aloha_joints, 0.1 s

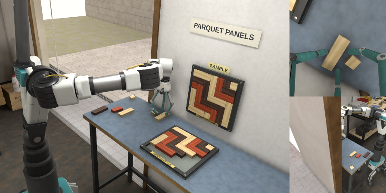R joints 107 30 -109 85 100 -77 -49, 693 -149 42, 0 1 -100, -20 98 1, 57, tips 0 -35 200, 30 17 199, -31 18 200. Torso joints 266. Base. Camera -162 -1114 797, 53 71 -46, 81 -58 5
[1.866, 0.517, -1.899, 1.484, 1.752, -1.346, -0.853, 0.33, 0.000, -0.035, 0.200, 0.030, 0.017, 0.199, -0.031, 0.018, 0.200, 0.266, 0.000, 0.000, 0.000]

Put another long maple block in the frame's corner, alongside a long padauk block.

[1.844, 0.511, -1.908, 1.479, 1.736, -1.333, -0.849, 0.33, 0.000, -0.034, 0.200, 0.030, 0.017, 0.199, -0.030, 0.018, 0.200, 0.266, 0.000, 0.000, 0.000]
